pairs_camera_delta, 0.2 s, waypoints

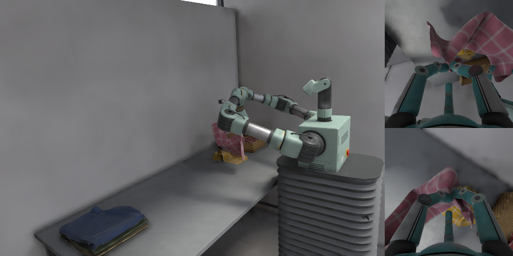R 193 -34 1866, -55 79 26, 48 5 88, 33, tips 0 1 137, 10 10 146, -50 29 147. L 290 14 1686, 15 81 56, -95 -5 32, 33, tips 0 9 147, 4 -6 142, -50 -29 147. Base. Camera 1492, -8 -97 -24

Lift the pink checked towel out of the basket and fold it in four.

R: position x=-18 y=+1 z=+2 rotation rx=+2.1 ry=-2.2 rz=+0.8 grip=-15 thumb thumb_x=+0 thumb_y=+5 thumb_z=-4 index index_x=-12 index_y=-11 index_z=-7 middle middle_x=+0 middle_y=+0 middle_z=+0 | L: position x=-3 y=+0 z=+4 rotation rx=+0.3 ry=-2.1 rz=-1.5 grip=-14 thumb thumb_x=+0 thumb_y=-4 thumb_z=-2 index index_x=-8 index_y=+7 index_z=-6 middle middle_x=-1 middle_y=-1 middle_z=+0 | base forward=+0 left=+0 turn_left=+0.0
